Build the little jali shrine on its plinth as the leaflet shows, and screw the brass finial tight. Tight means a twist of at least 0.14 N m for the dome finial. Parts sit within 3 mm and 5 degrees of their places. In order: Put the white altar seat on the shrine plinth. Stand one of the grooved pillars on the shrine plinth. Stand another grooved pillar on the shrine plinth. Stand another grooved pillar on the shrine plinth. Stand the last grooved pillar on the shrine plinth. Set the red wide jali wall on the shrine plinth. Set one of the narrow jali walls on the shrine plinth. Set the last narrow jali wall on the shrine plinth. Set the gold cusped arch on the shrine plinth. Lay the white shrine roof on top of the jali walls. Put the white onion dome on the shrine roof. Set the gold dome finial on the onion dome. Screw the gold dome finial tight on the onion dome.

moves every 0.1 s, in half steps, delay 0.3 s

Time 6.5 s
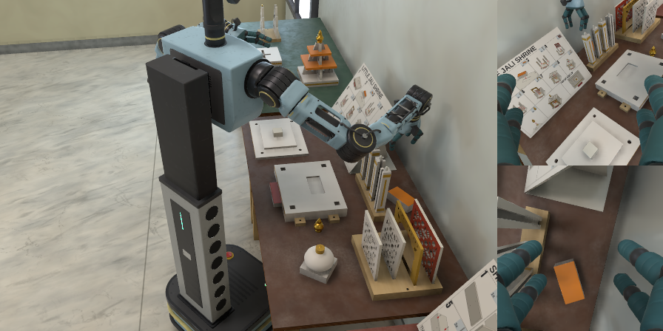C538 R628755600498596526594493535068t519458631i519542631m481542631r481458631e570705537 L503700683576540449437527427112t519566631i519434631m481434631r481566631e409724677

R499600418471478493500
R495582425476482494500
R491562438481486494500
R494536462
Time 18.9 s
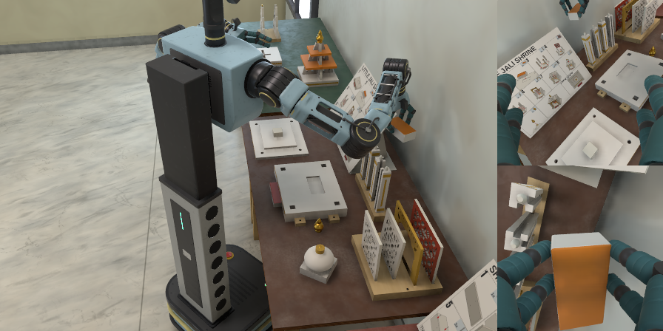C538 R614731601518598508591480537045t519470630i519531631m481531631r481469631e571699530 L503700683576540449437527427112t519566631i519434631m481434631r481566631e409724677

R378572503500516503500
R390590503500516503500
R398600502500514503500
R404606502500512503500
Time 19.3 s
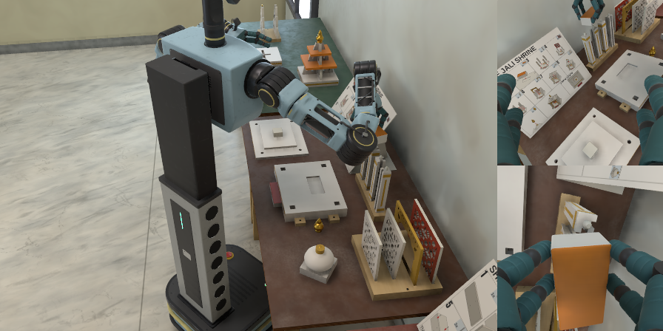C538 R592736601519598506594480528045t519470630i519531631m481531631r481469631e566701525 L503700683576540449437527427112t519566631i519434631m481434631r481566631e409724677

R407608502500512503500
R407608502500512503500
R405606501501512501500
R406606499501512501500
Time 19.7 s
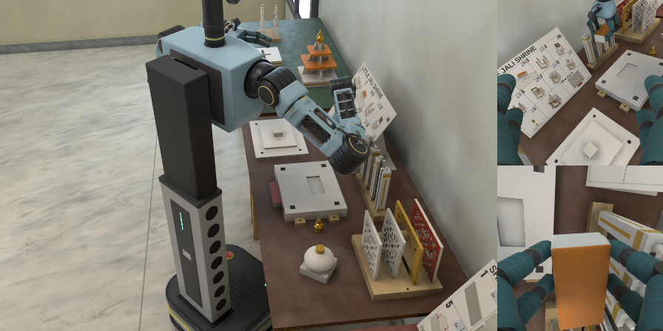C538 R576753602519598504596481520045t519470630i519531631m481531631r481469631e561708524 L503700683576540449437527427112t519566631i519434631m481434631r481566631e409724677

R411604500501512501500
R425598500
R446584500501506501500
R469562499
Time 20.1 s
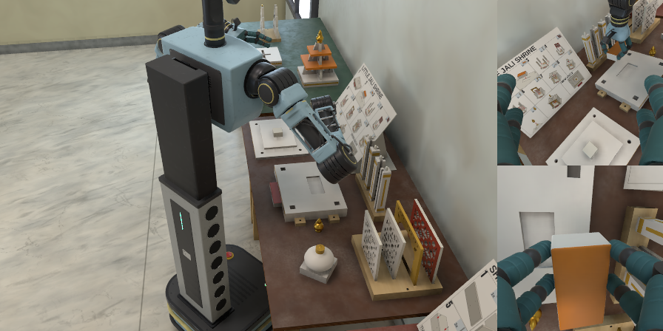C538 R561771602518598503597481513045t519470630i519531631m481531631r481469631e552717524 L503700683576540449437527427112t519566631i519434631m481434631r481566631e409724677

R484536497500502500500
hold
hold
hold
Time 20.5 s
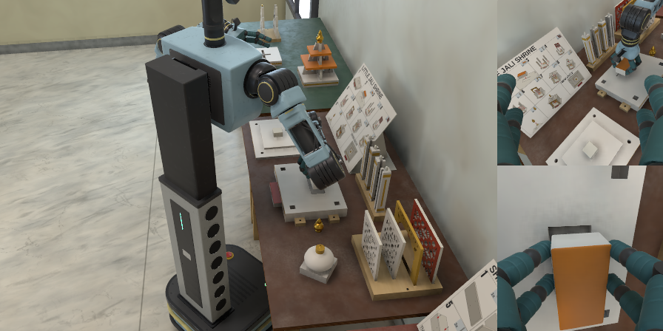C538 R553784602518598503598482509045t519470630i519531631m481531631r481469631e547721525 L503700683576540449437527427112t519566631i519434631m481434631r481566631e409724678

hold
R501508501
R501516501
R501522501
R500522500
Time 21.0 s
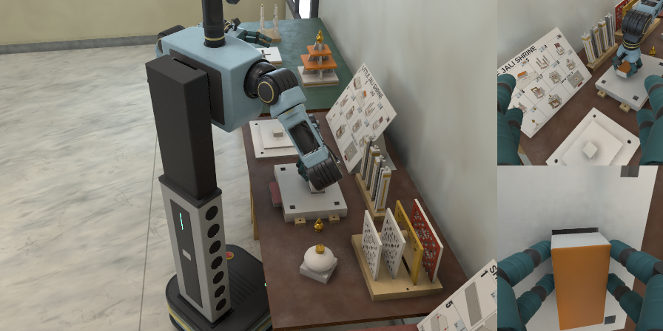C538 R552785602518598503598482509045t519470630i519531631m481531631r481469631e547721525 L503700683576540449437527427112t519566631i519434631m481434631r481566631e409724677

R500516500
hold
hold
hold
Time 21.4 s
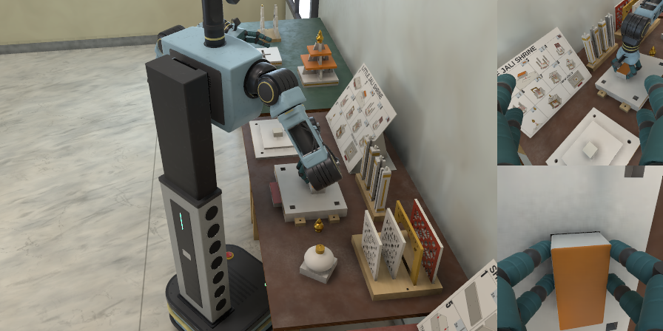C538 R553789603518598503598482509045t519470630i519531631m481531631r481469631e546722526 L503700683576540449437527427112t519566631i519434631m481434631r481566631e409724677

Rt500512497i500481495m500481495r500518495
Rt500504499i500494499m500494499r500506499
Rt500499500i500501500m500501500r500499500
Rt500497500i500503500m500503500r500497500
Rt500495500i500505500m500505500r500495500
hold
Rr500496500
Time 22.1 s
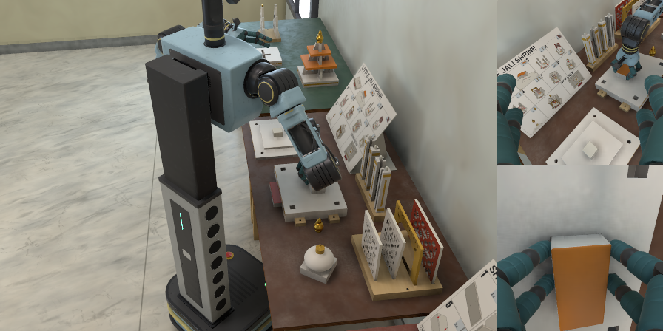C538 R553789603518598503598482509049t519468630i519533631m481533631r481468631e546722526 L503700683576540449437527427112t519566631i519434631m481434631r481566631e409724677

Rr500496500
R499500499r500496500
Rr500495500
hold
Rr500496501
hold
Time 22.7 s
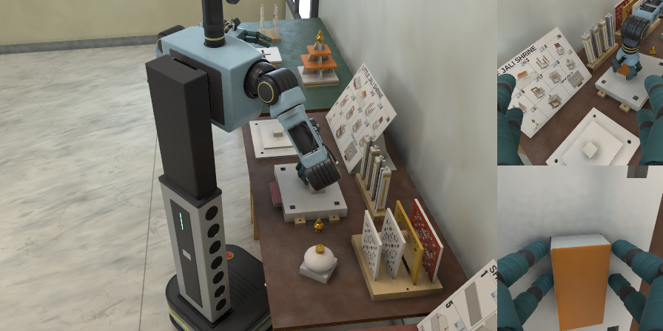C538 R553789603518598503598482509057t519464630i519537631m481536631r481464630e546722526 L503700683576540449437527427112t519566631i519434631m481434631r481566631e409724677

hold
R499480499r500496501
R500458497501502501500
R500436497r500499500
R500426497r500502499
R500430497499500501500e520486499
R499440499e517488502
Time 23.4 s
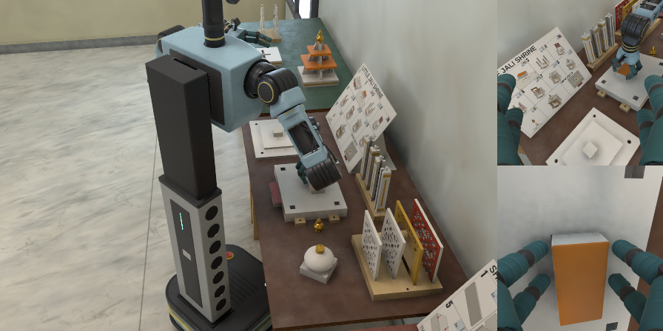C538 R553787603518598503598482509057t519464630i519537631m481536631r481461632e546722526 L503700683576540449437527427112t519566631i519434631m481434631r481566631e409724677

R500460500t500499501
hold
hold
hold
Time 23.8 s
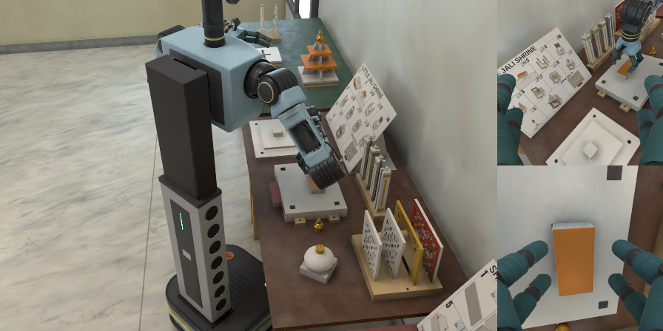C538 R553776603517599503598483509057t519464630i519537631m481536631r481463631e549719525 L503700683576540449437527427112t519566631i519434631m481434631r481566631e409724677

hold
hold
B500500494
B500500482
B500500470
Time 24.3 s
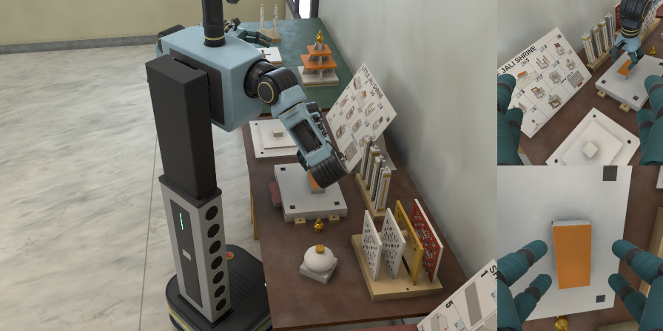C538 R553773603517599502598483509058t519463631i519537631m481536631r481463631e550719525 L503700683576540449437527427112t519566631i519434631m481434631r481566631e409724677

B500500459
B500500448
B500500439
B501500432
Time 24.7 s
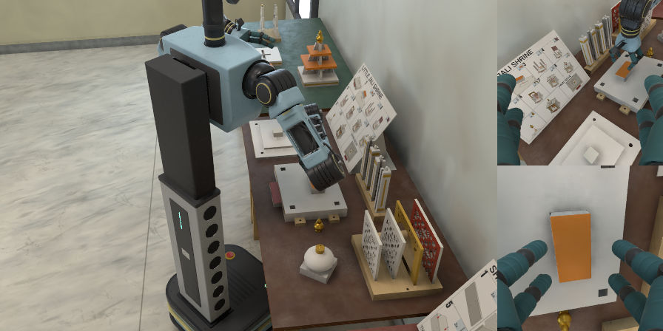C538 R554773597517599501599483502058t519463631i519537631m481536631r481463631e544719518 L509700680573540444432527431112t519566631i519434631m481434631r481566631e417724681

B501500427
R499500499 B500501424
B500501424
B500500425
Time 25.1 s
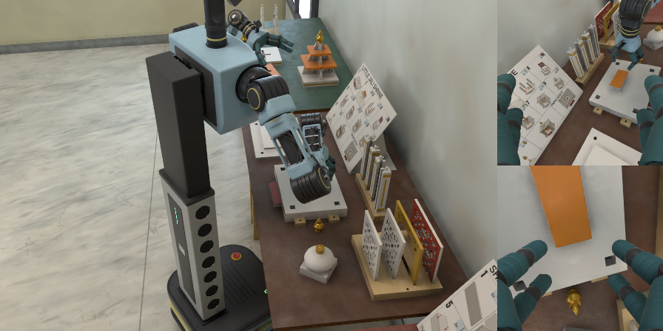C538 R554773579517599498597483484058t519463631i519537631m481536631r481463631e529719503 L525700669561540431421527446112t519566631i519434631m481434631r481566631e437724688

B500500429
B500500434
B501500442
B501500451
